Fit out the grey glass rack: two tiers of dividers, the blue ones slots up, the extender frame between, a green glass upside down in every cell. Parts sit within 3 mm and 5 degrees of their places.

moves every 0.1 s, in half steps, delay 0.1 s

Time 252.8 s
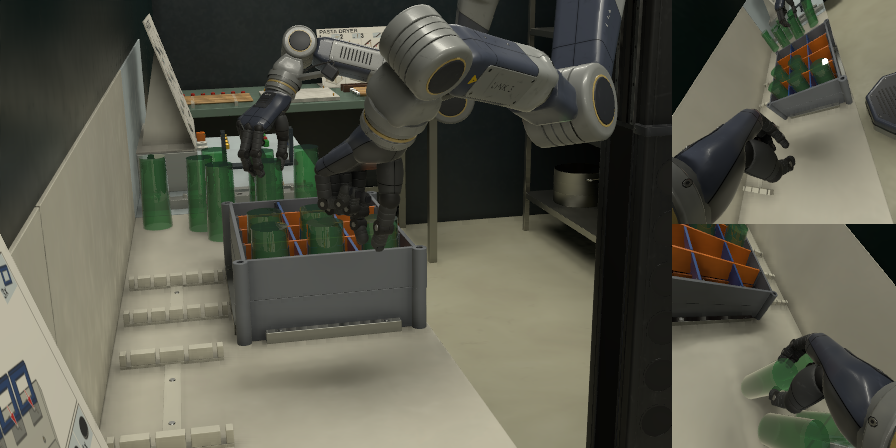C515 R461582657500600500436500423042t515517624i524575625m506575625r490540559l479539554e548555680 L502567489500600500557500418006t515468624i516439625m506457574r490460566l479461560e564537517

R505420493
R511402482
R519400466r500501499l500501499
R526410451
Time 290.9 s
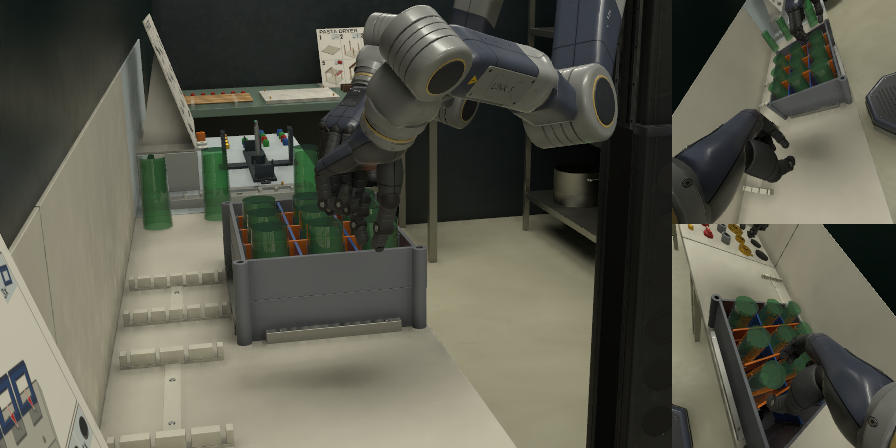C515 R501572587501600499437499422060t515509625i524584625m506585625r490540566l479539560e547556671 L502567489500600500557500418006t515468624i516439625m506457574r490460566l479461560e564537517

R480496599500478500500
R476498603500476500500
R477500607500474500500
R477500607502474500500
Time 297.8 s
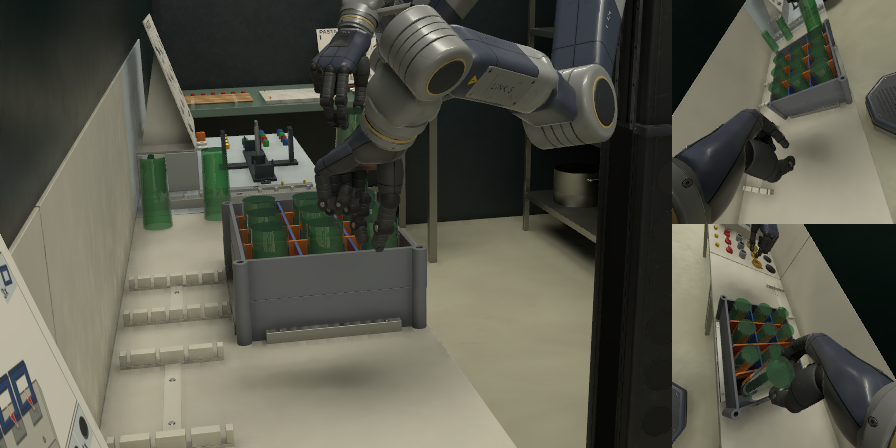C515 R498552603500600501450500414039t516519624i524575625m506571624r490543556l478542551e525542691 L502567489500600500557500418006t515468624i516439625m506457574r490460566l479461560e564537517

hold
hold
R499498504497500496500
R495500505495500495500
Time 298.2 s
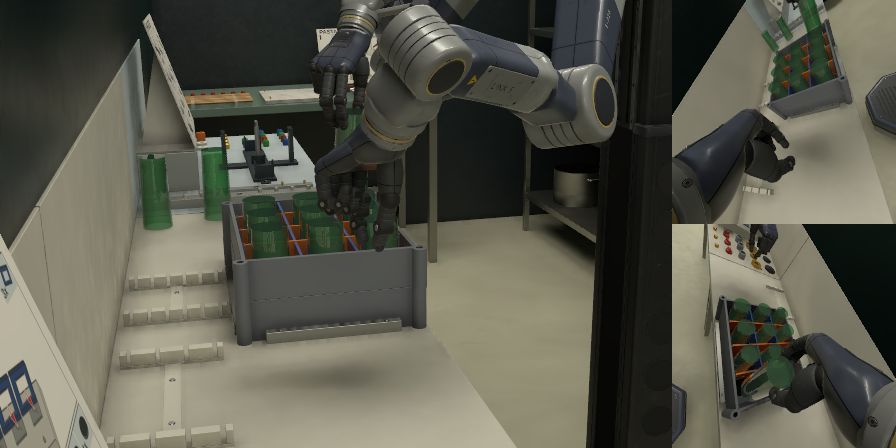C515 R498552603500600500450500414039t516519624i524575625m506571624r490543556l478542551e525542691 L502567489500600500557500418006t515468624i516439625m506457574r490460566l479461560e564537517

R493500507493500493500
R493498507493500493500
R493498505493500493500
R495500505495500495500
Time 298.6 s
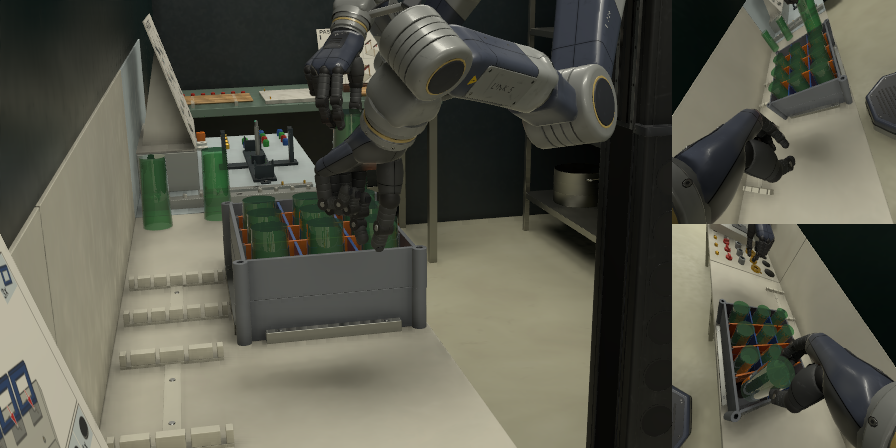C515 R497553604504600496450498414039t516519624i524575625m506571624r490543556l478542551e527543692 L502567489500600500557500418006t515468624i516439625m506457574r490460566l479461560e564537517

hold
hold
R502496502
hold
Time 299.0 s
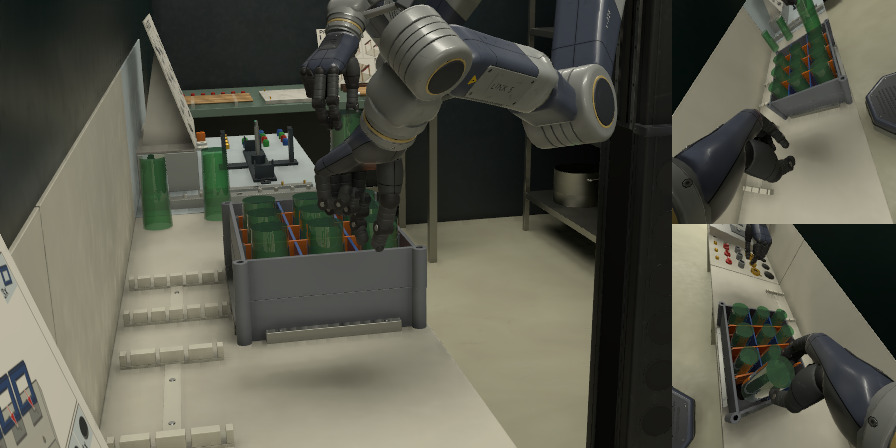C515 R496553604507600494450498414039t516519624i524575625m506571624r490543556l478542551e528543692 L502567489500600500557500418006t515468624i516439625m506457574r490460566l479461560e564537517

hold
hold
R503498504
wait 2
R503516504e511504506
R503538504e527514506
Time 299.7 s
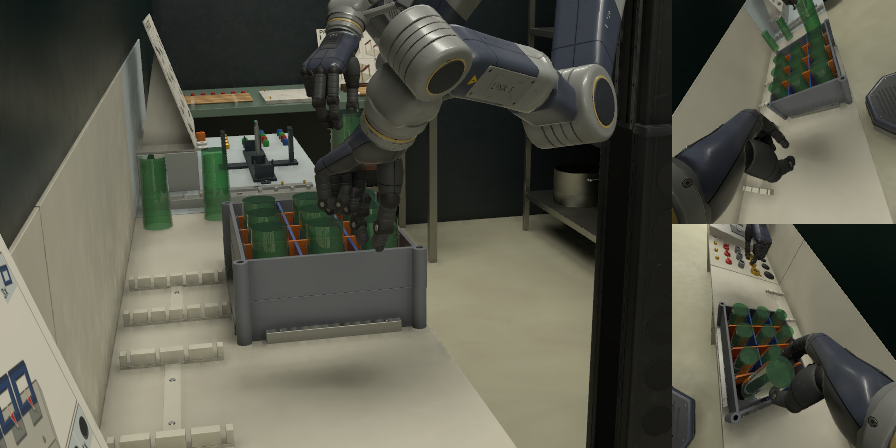C515 R496553604507600493450498414039t516519624i524575625m506571624r490543556l478542551e528543692 L502567489500600500557500418006t515468624i516439625m506457574r490460566l479461560e564537517

R500556500t502519496i498485497m500498500e537522502
R498566498e540524499
R500570500e546524498
R503570504e548524498
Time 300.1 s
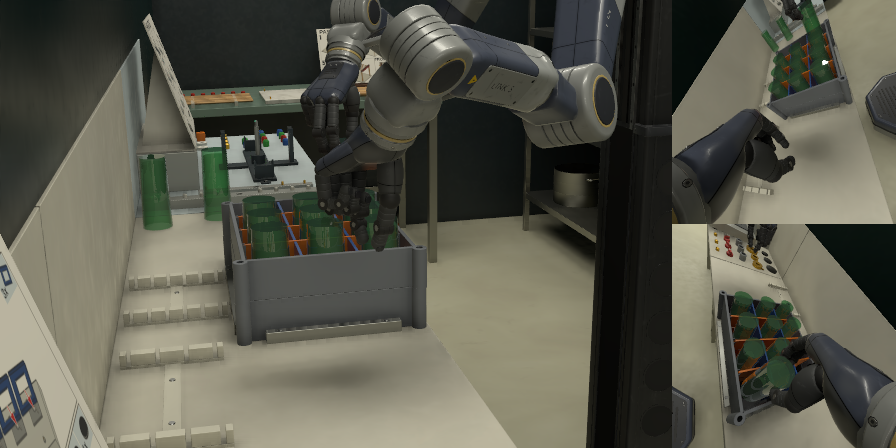C515 R495566604507600494450498414039t515519624i524575626m506571625r490543556l478542551e536547693 L503567489500600500557500418006t515468624i516439625m506457574r490460566l479461560e564537517

R505564505e544522499
R505556507e538516498
R505538505e526510498
R503522504e514506498
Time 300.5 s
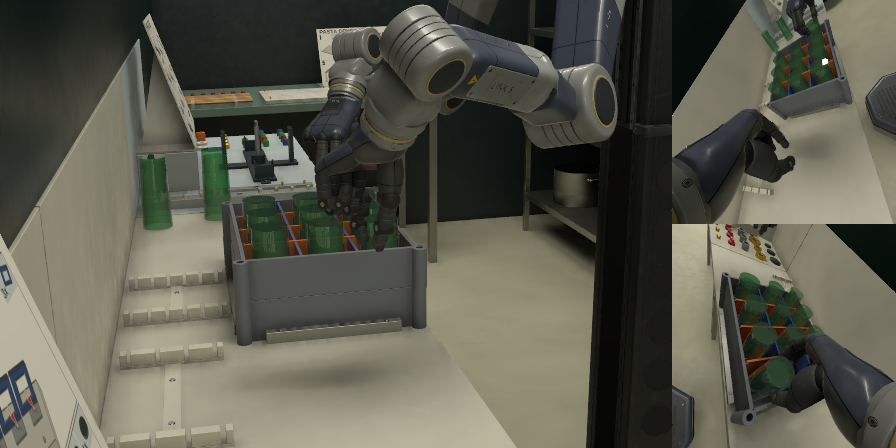C515 R496580604507600494450498414039t515519624i524575626m506571625r490543556l478542551e546552692 L503567489500600500557500418006t515468624i516439625m506457574r490460566l479461560e564537517

Re504502499
R503504504
hold
hold
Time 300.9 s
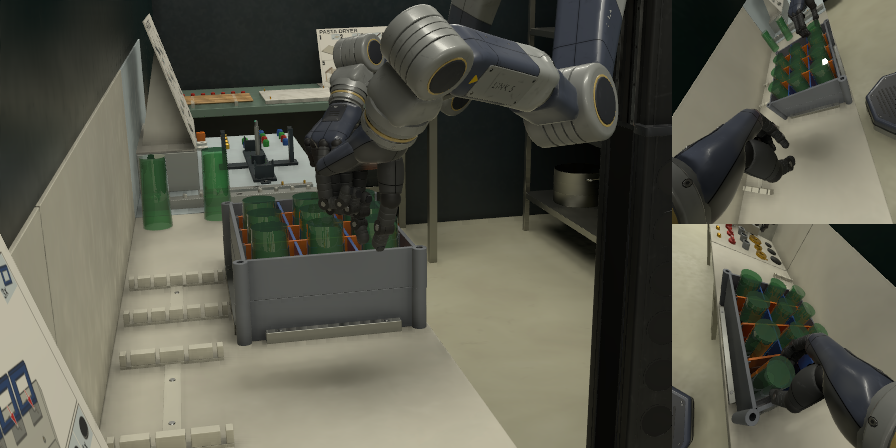C515 R496581604507600493450497414039t515519624i524575626m506571625r490543556l478542551e548553692 L503567489500600500557500418006t515468624i516439625m506457574r490460566l479461560e564537517

R500498502500500500500
hold
hold
hold
R502498502
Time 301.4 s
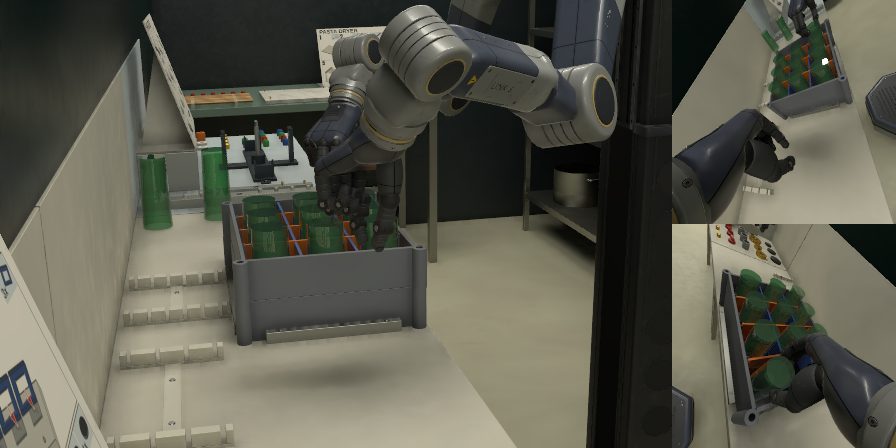C515 R496581604507600493450497414039t515519624i524575626m506571625r490543556l478542551e547553692 L502567489500600500557500418006t515468624i516439625m506457574r490460566l479461560e564537517

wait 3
Rt502518497
Rt501508499i499493499m500499500
Rt500499500i500501500m500501500
Rt500499500i500502500m500502500
Rt500498500i500503500m500503500
Rt500497500i500503500m500504500
Rt500492500i500507500m500510500r500498502l500499502
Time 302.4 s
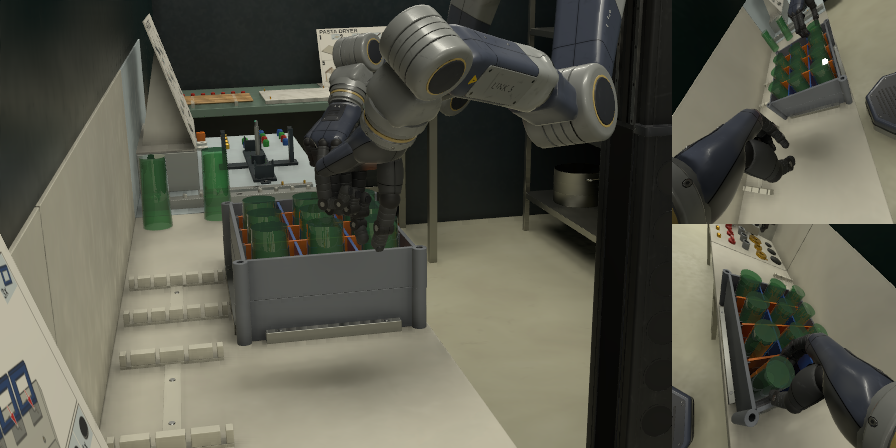C515 R496581604507600493450497414044t515517624i524577626m506573625r490543556l478542551e547553692 L503567489500600500557500418006t515468624i516439625m506457574r490460566l479461560e564537517

Rt500492500m500510500r500499504l501497503
Rt500496500r500497505l501498505
R503500504r500499506
Rl500500502
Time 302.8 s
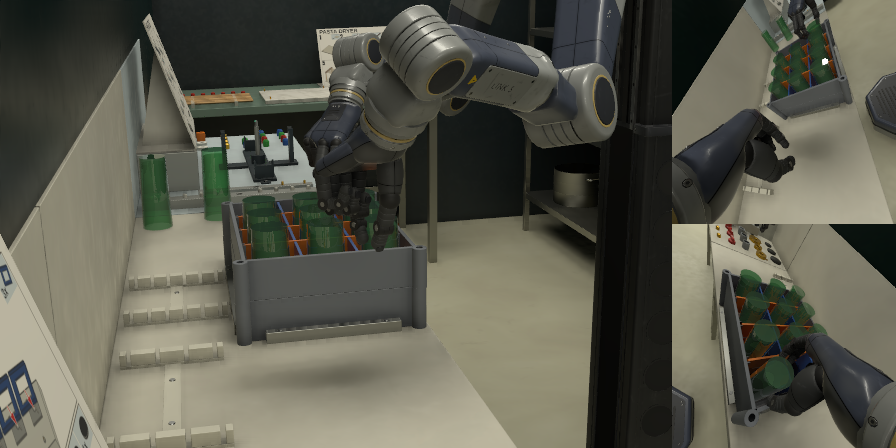C515 R496581604507600493450497414060t515509624i524584626m506583625r490541560l479539555e547553692 L502567489500600500557500418006t515468624i516439625m506457574r490460566l479461560e564537517

Rr500501503l500500502
Rr500500502
Rr500500502l500500502
hold
Rr500500501
R500488502l501500501
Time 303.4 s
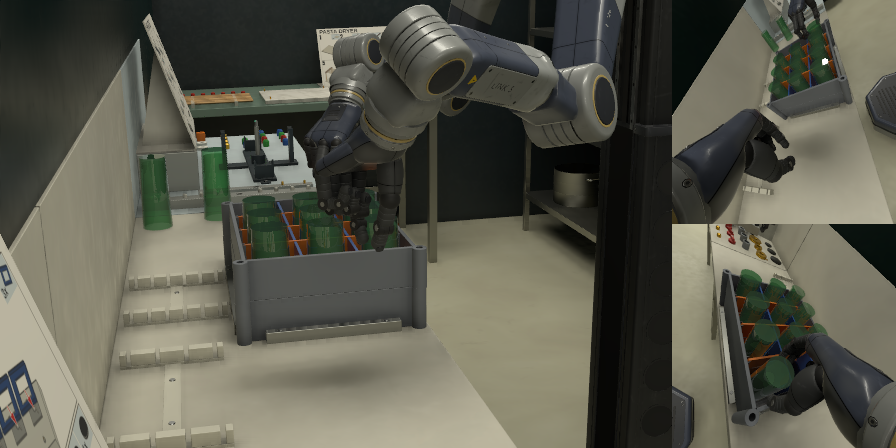C515 R496581604507600493450497414060t515509624i524584626m506584625r490540565l478539559e548553692 L502567489500600500557500418006t515468624i516439625m506457574r490460566l479461560e564537517

R503468504
R495456509500504500500
R484456515500510500500t500499500m500501501
R468468528500516500500i499501500
